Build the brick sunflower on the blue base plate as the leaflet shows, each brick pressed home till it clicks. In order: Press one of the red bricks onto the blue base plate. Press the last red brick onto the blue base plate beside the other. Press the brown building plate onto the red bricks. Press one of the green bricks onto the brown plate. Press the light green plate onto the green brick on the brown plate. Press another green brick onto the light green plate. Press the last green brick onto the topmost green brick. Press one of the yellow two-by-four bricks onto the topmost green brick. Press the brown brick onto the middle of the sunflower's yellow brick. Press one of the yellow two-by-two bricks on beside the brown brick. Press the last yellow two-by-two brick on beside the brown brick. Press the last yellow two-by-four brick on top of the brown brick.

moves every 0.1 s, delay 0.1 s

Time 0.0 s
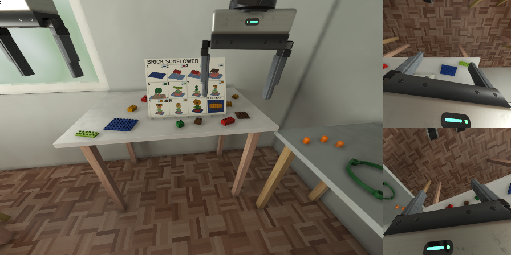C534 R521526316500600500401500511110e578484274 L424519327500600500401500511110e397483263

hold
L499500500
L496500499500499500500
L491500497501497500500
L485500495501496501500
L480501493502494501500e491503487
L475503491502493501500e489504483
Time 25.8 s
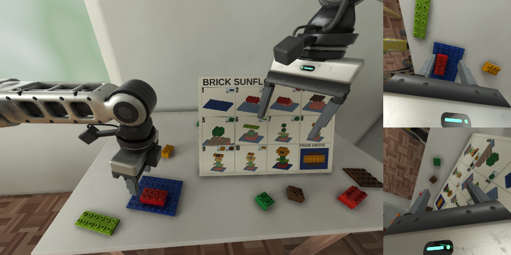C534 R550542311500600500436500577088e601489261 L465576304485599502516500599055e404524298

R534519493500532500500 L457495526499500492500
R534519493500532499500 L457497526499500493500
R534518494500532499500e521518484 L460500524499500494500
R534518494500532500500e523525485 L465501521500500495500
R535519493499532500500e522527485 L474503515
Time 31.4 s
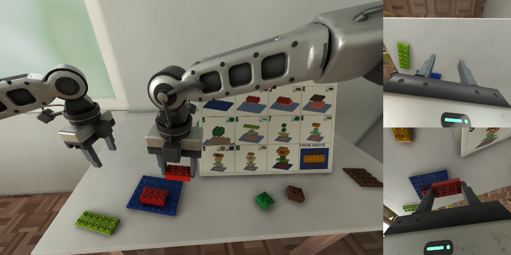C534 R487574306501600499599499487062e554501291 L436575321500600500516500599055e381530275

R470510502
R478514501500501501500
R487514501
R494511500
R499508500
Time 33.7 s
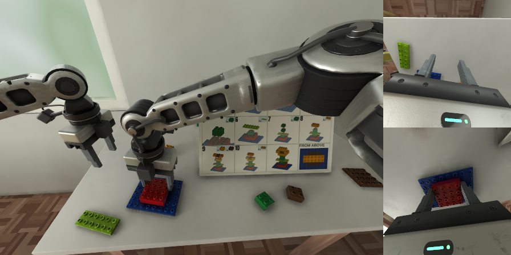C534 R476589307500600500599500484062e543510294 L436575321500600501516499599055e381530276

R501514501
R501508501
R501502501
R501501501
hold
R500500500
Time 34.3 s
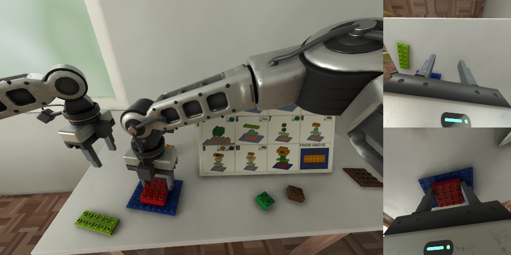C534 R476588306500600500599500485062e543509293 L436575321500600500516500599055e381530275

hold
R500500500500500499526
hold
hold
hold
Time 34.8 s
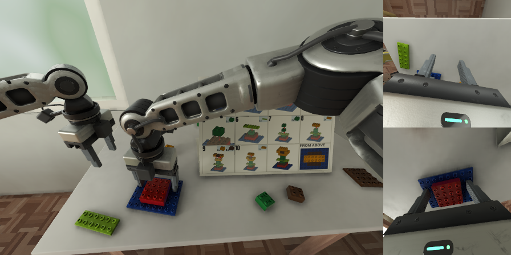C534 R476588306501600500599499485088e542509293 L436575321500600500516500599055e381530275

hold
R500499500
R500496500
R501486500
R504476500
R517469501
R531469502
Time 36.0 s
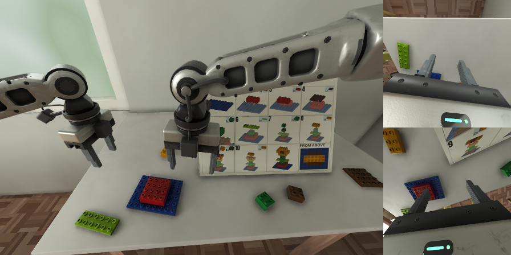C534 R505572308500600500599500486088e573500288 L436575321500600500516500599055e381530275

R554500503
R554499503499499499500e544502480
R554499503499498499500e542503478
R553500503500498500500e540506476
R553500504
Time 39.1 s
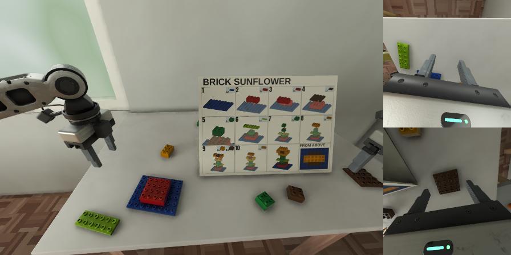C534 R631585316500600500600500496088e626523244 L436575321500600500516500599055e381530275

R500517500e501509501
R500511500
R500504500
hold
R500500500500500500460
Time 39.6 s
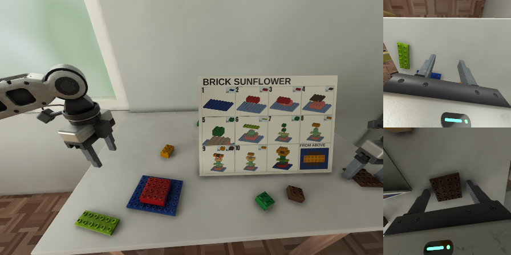C534 R631592316500600500600500496088e626526244 L436575321500600500516500599055e381530275

R500500500500500500460
R500500500500500500460
R500500500500500500460
R500500500500500500490
R500500500500500500490
R500498500500500500490
R499490500
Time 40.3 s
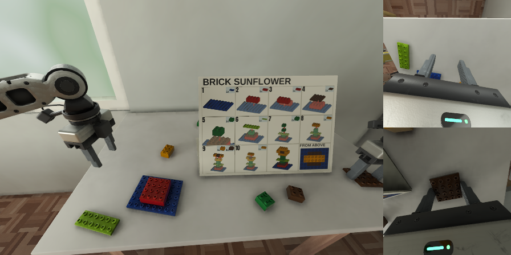C534 R631592316500600500600500496062e626526244 L436575321500600500516500599055e381530275

R496481500
R486472499
R474469497
R461474496499501500500
R453484496
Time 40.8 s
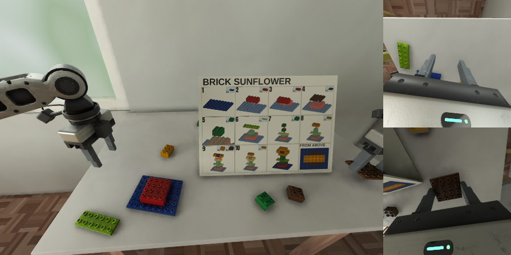C534 R625581315500600501600500496062e627524243 L436575321500600500516500599055e381530275

R449492497
R448496496500501501500e497493507
R447498495500502501500e495489510
R448499495e494490513
R448500496500501500500
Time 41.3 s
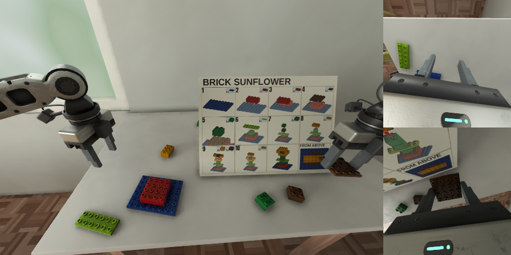C534 R598576313500600500600500494062e625520246 L436575321500600500516500599055e381530275

R448500496500501500500
R448499496500501501500
R448499496500502501500
R448499496e480485528
R448499496500501500500
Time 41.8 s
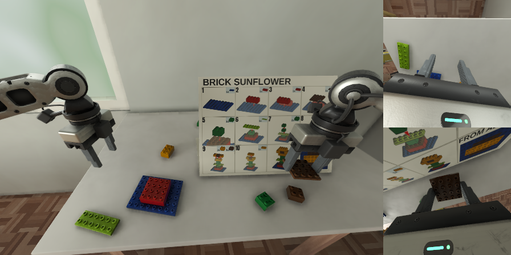C534 R570576311500600500600500492062e619515258 L436575321500600500516500599055e381530275

R448499496500501500500
R448499495
R448499496500501501500
R448499496500502501500e464488528
R448499496
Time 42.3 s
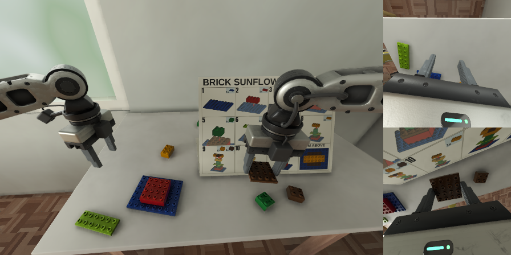C534 R542575308501600500599499490062e604508274 L436576321500600500516500599055e381530275

R448499496500501500500
R448499496500501500500
R448499496500501500500
R448499496500501501500
R448500496500502501500
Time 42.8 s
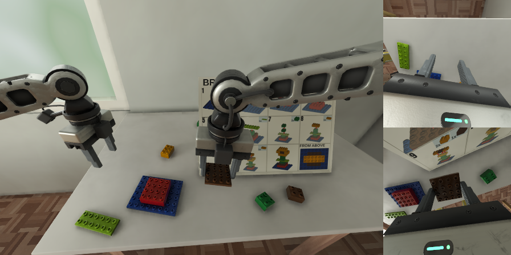C534 R510575306501600500599499487062e576504289 L436576321500600500516500599055e381530275

R449500496
R450500496
R454502496
R460506497
R470510498501501501500
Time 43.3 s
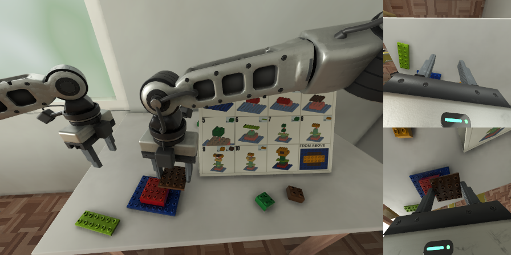C534 R486575303501600499599499486062e556505293 L436576321500600500516500599055e381530275

R478513498e477505500
R487513499
R494511500500500500500
R498508500
R500506500
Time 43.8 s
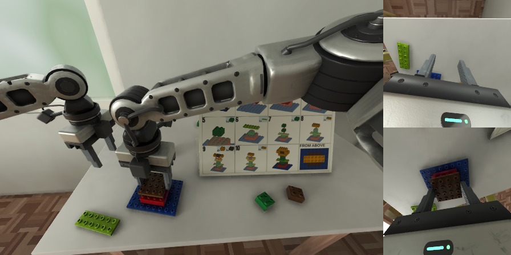C534 R475582302500600500599500485062e544508293 L436576321500600500516500599055e381530275

hold
R500502500
hold
hold
hold
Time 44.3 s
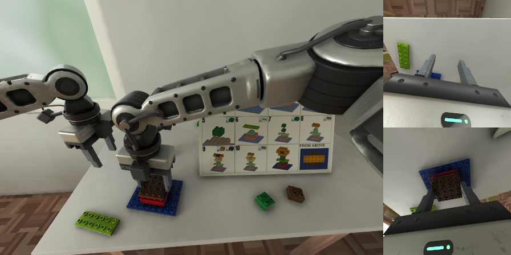C534 R475583302500600500599500485062e544509294 L436576321500600500516500599055e381530275

R500504500
R501508500
R500507500
R500503500
R500503500
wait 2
R500502500500500500516
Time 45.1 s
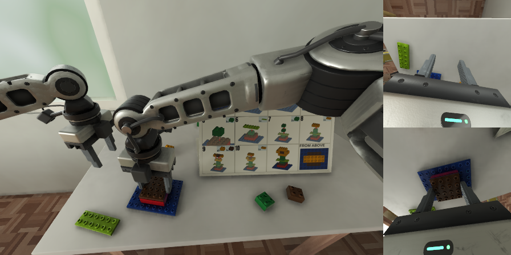C534 R475585303500600500599500485062e544510294 L436576321500600500516500599055e381530275

R500500500
R500499500
R500496500
R500491500
R500487500
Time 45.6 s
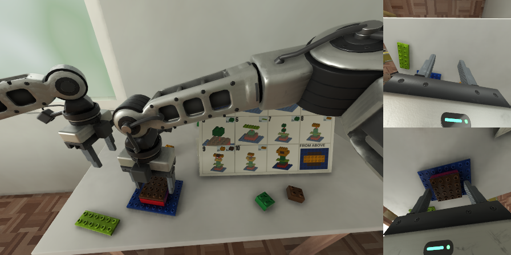C534 R475584302500600500599500485078e544509294 L436576321500600500516500599055e381530275

R500491500
R500497500
hold
R500500500500500500460
hold
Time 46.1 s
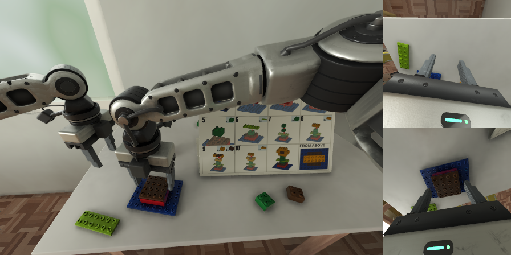C534 R475581302500600500599500485078e545508293 L436576321500600500516500599055e381530275

hold
hold
R500501500
R500502500
R500504500
R500505500
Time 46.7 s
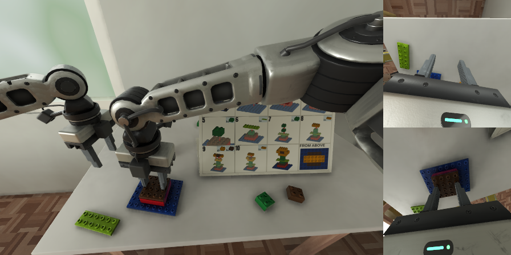C534 R475582302500600500599500485038e545508293 L436576321500600500516500599055e381530275

R500509500
R500515500
R500519500500500498500
R500518500499500494500
R501519500499500497500
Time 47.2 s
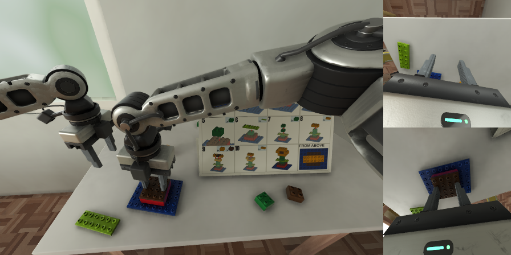C534 R475584303501600500599499485038e543510294 L436576321500600501516499599055e381530276

R501520500500500505500
hold
R501521500499500495500
hold
R501521500500499501500
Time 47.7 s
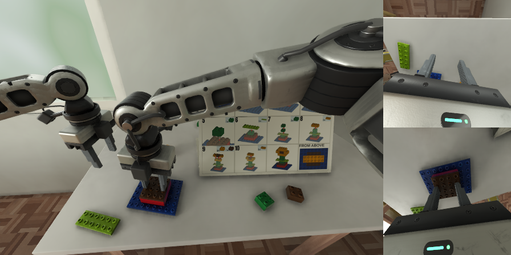C534 R475583303502600500599499484038e543509294 L436576321500600501516499599055e381530276

R501516500500499502500
R501507500
R501503500500500499500
R501502500
R501502500500500500500
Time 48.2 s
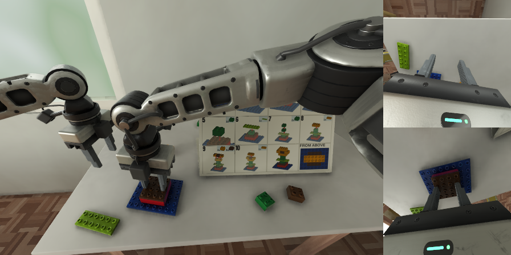C534 R475583303500600500599500485038e544509294 L436575321500600500516500599055e381529275

hold
hold
R502491500
R505479500500499500500
R517473499500496500500
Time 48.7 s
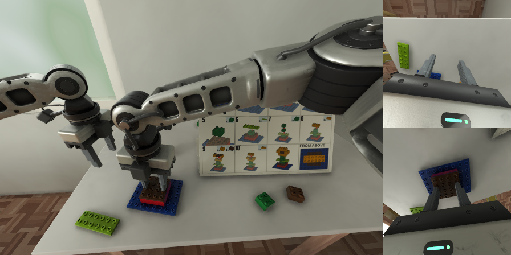C534 R476581302500600500599500485038e546507293 L436575321500600500516500599055e381530275

R532474497500493500518
R544482496500490500500
R549491495500488500500
R551498496499487499500
R551501496499486499500
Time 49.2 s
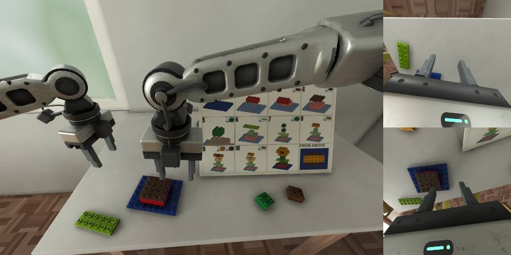C534 R496571301500600500600500501056e569503290 L436576321500600500516500599055e381530275

R551503495500486500500
R551503495500487500500e549504482
R551503495500487499500
R551503496500486499500
R551507496499486500500
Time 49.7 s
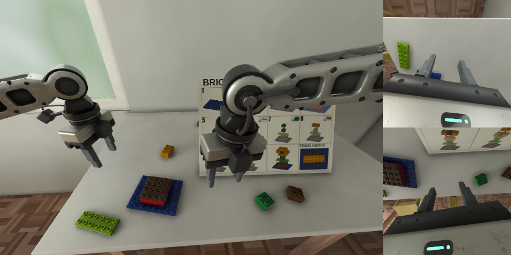C534 R521572299500600500597500524056e590505283 L436576321500600500516500599055e381530275

R549511496499487500500
R541515496500490499500
R532519497500493499500
R519520498
R508518499500499500500e505506496
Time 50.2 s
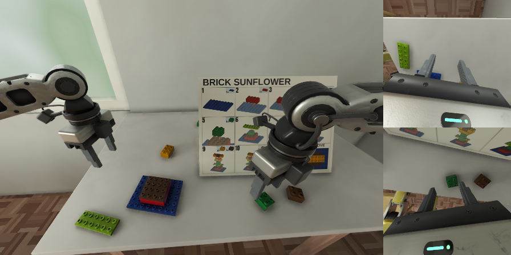C534 R544579297500600500590500544056e611514270 L436576321500600500516500599055e381530275

R502511500
hold
R500501500
hold
hold
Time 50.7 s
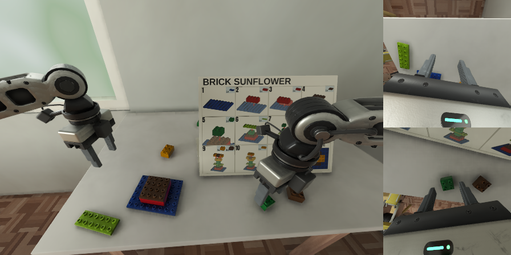C534 R547583296500600500589500545056e612516269 L436575321500600500516500599055e381529275

hold
R500507501500501500500
R501514501
R501516501
R500514500500500500460
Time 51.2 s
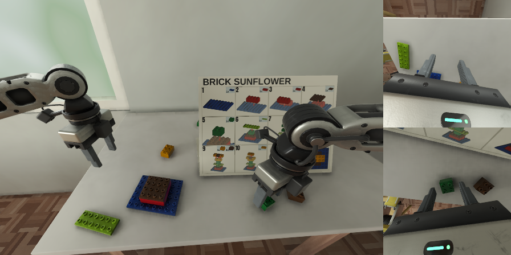C534 R547588297500600500590500544056e612518269 L436575321500600500516500599055e381529275

R500509500500500500460
R500504500500500500465
hold
R500501500
R499494500
R496484500
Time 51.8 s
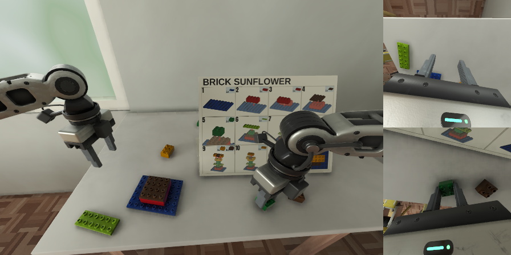C534 R547590297500600500590500544030e612519270 L436575321500600500516500599055e381529275

R486475501500502500500
R475472502500505500500
R464476504500509500500e471479522
R456482504500512500500
R452489504500513500500
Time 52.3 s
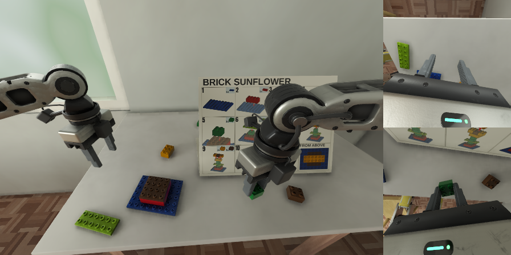C534 R534578298500600500594500535030e604512275 L436576321500600500516500599055e381530275

R451493504500513500500
R451495504500514500500
R451496504500514501500
R452496504501513501500
R452496504501513500500e453492510
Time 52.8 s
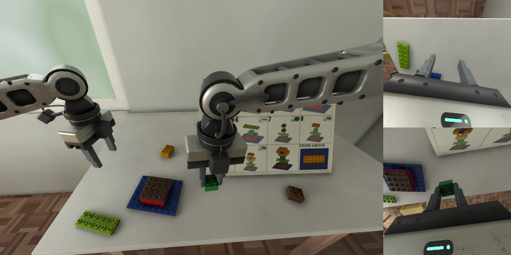C534 R505574300500600500600500508030e575505290 L436576321500600500516500599055e381530275

R452497505500513500500e452494507
R453498505500512501500
R458500504500510501500
R463503503501508500500
R471508502501505500500
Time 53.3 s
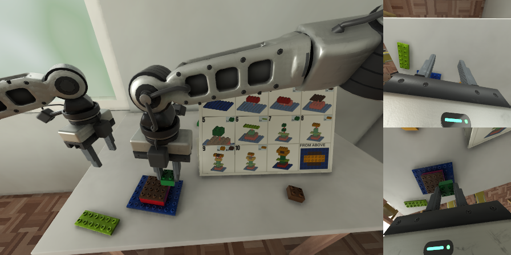C534 R482573302501600500599499487030e551504292 L436575321500600500516500599055e381529275

R480512502500503501500
R489512502
R494511501
R497508500
R500506500
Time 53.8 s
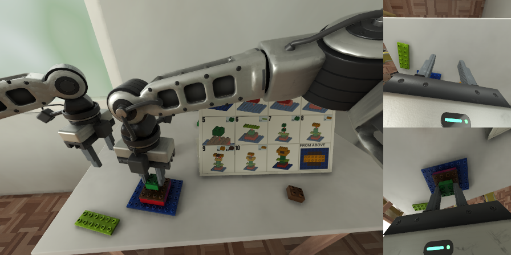C534 R475579302500600500599500485030e545508293 L436575321500600500516500599055e381529275

R501503500
hold
R500501500
hold
R500500500
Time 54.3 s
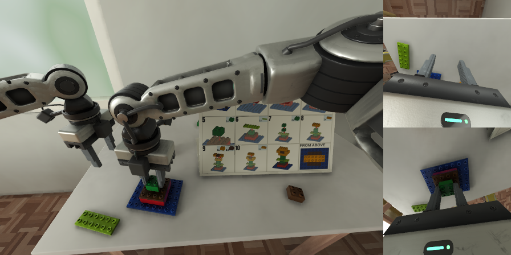C534 R475580303500600500599500485030e545508293 L436575321500600500516500599055e381529275

hold
R500500500
R500503500
R500507499
R500510499
R500511499500499500500
R500510500
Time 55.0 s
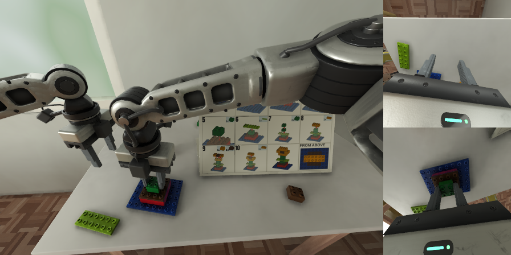C534 R475582303500600500599500485030e545509294 L436575321500600500516500599055e381530275

hold
R500506500
R500503499
hold
hold
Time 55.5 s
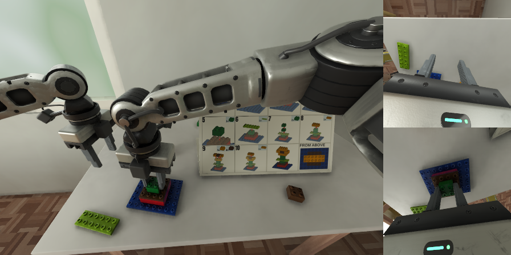C534 R475582303500600500599500485030e545509294 L436575321500600500516500599055e381530275

R500503500500500499525
hold
hold
R500499500
hold
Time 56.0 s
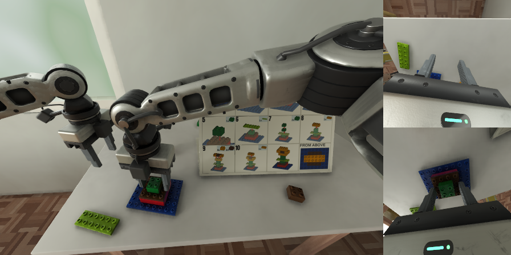C534 R475582302501600500599499485055e544509294 L436575321500600500516500599055e381529275

R500498500
R500497500
R500491500
R500484500
R500479500
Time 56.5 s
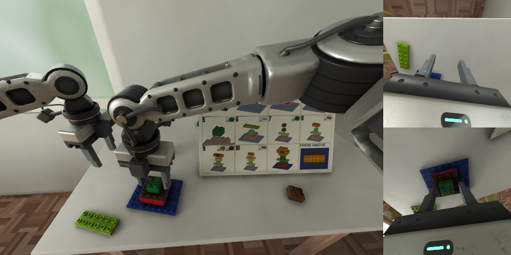C534 R475578302500600500599500485055e545507293 L436575321500600500516500599055e381529275

R500477500
R500480500
R500485500
R500492500
hold
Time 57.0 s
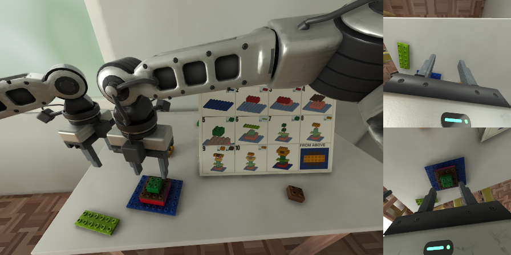C534 R475569302500600500599500485055e546504292 L436575321500600500516500599055e381529275

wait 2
B500500503
B500500508
B500500515
B500500521
L499500500 B500500527
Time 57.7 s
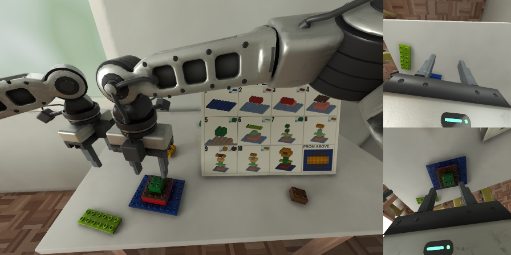C534 R475569302500600500599500485055e546504292 L436575321500600500516500599055e381529275

B500500532
R499500500 B500500537
B500500543
B500500548
B500500553
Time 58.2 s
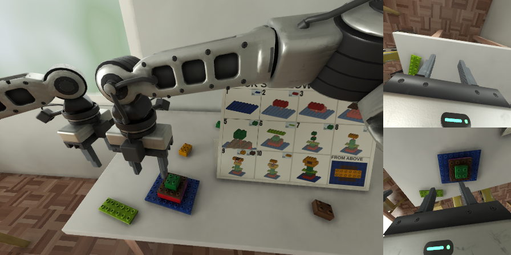C534 R475569302501600500599499485055e544504292 L436575321500600500516500599055e380529273

B500500558
B500500563
R500500499500499501500 B500500566
L499500499 B500500570
R500500500500500500500 B500500573
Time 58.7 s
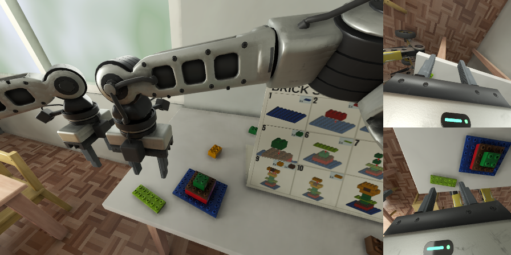C534 R475569302500600500599500486055e544504293 L436575321500600500516500599055e379530271

R499500500 B500500576
B500500579
B500500581
B500500583
B500500584
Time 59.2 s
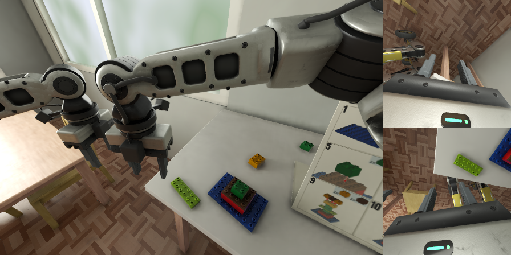C534 R475569302500600500599500486055e543504293 L436575320500600500516500599055e379530271

B500500586
B500500586
B500500586
B500500585
B500500585
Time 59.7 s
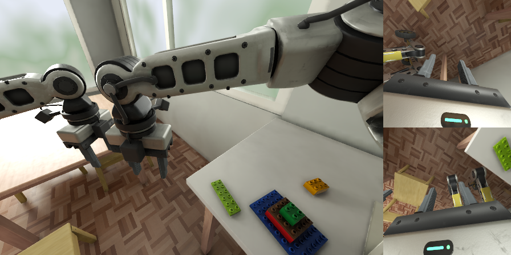C534 R475569302500600500599500486055e543504293 L436575320500600500516500599055e379530271

B500500584
B500500582
B500500580
B500500578
B500500575
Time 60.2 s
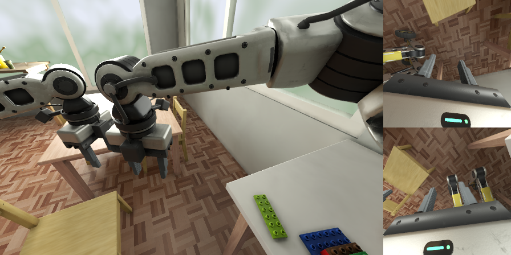C534 R475569302500600500599500486055e545504292 L436575320500600500516500599055e381530275

B500500572
B500500568
B500500564
B500500560
B500500556
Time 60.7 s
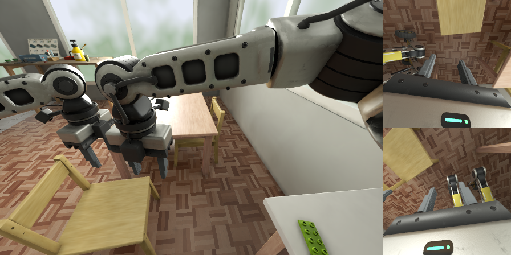C534 R475569302500600500599500485055e544504293 L436575320500600500516500599055e380530272

L501500501 B500500551
B500500545
B500500540
R501500500 B500500535
B500500529
